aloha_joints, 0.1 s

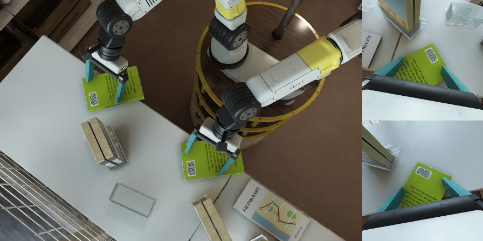R joints 14 -3 -7 103 3 48 -23, 559 -350 37, 51 -1 -86, -2 -100 0, 110. L joints -51 1 -26 107 -27 51 38, 562 47 37, 51 2 -86, 4 -100 0, 110. Camera 680 49 939, -19 -14 -97, -57 82 -1
[-0.891, 0.013, -0.448, 1.862, -0.474, 0.891, 0.669, 1.00, 0.249, -0.049, -0.116, 1.789, 0.052, 0.838, -0.410, 1.00]

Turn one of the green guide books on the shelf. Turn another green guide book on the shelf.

[-0.900, 0.057, -0.443, 1.844, -0.528, 0.942, 0.864, 1.00, 0.262, -0.011, -0.151, 1.762, 0.183, 0.892, -0.683, 1.00]
